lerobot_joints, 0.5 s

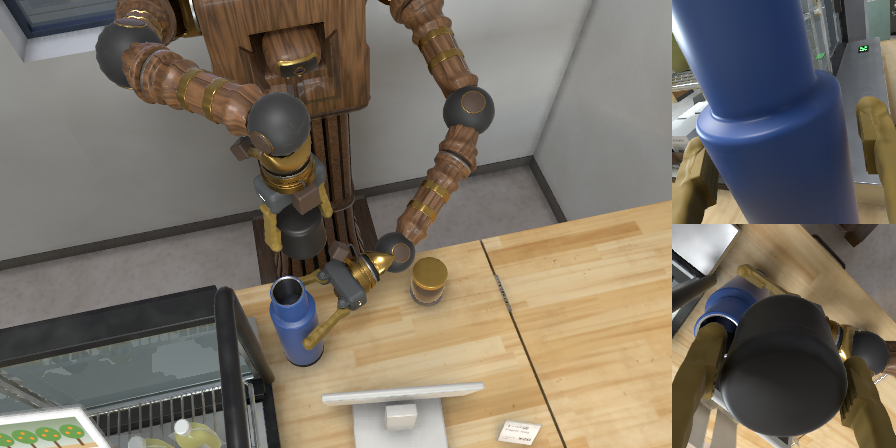R joints 118 4 73 51 120 96 -162, 565 -49 1256, 0 0 -100, -44 90 0, 76. L joints 71 16 87 62 18 -24 55, 625 -88 1069, 36 -93 -5, -93 -36 0, 93. Torso joints 513. Camera 1010 -47 1929, -54 6 -84, 20 98 -5
{"right_j1.pos": 117.8, "right_j2.pos": 4.2, "right_j3.pos": 72.9, "right_j4.pos": 50.8, "right_j5.pos": 119.6, "right_j6.pos": 96.1, "right_j7.pos": -162.3, "right_grip.pos": 76, "left_j1.pos": 71.2, "left_j2.pos": 16.1, "left_j3.pos": 86.6, "left_j4.pos": 62.2, "left_j5.pos": 18.5, "left_j6.pos": -24.2, "left_j7.pos": 54.8, "left_grip.pos": 93, "t1.pos": 513.0}

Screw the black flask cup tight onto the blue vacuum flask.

{"right_j1.pos": 117.8, "right_j2.pos": 4.2, "right_j3.pos": 72.9, "right_j4.pos": 50.8, "right_j5.pos": 119.6, "right_j6.pos": 96.1, "right_j7.pos": -162.4, "right_grip.pos": 67, "left_j1.pos": 71.1, "left_j2.pos": 14.2, "left_j3.pos": 86.4, "left_j4.pos": 59.8, "left_j5.pos": 18.6, "left_j6.pos": -24.7, "left_j7.pos": 54.8, "left_grip.pos": 93, "t1.pos": 513.0}
